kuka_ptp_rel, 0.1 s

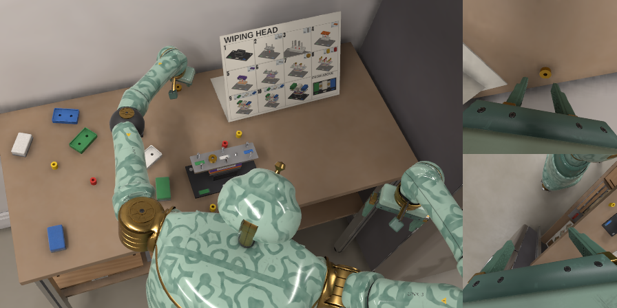R joints 20 134 7 131 163 -91 60, 300 -323 307, 0 0 -100, 0 100 0, 110. L joints 87 35 -89 44 102 -69 31, 701 375 50, 38 0 -92, -2 100 -1, 48. Torso joints 323. Base. Camera -357 3 1506, 50 7 -86, 30 -95 9

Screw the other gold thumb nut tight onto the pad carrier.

R: PTP_REL {A1 0.07, A2 -0.06, A3 -0.10, A4 0.00, A5 -0.03, A6 -0.04, A7 -0.03}
L: PTP_REL {A1 -0.74, A2 -0.36, A3 -0.25, A4 -0.49, A5 -1.03, A6 1.01, A7 0.36}
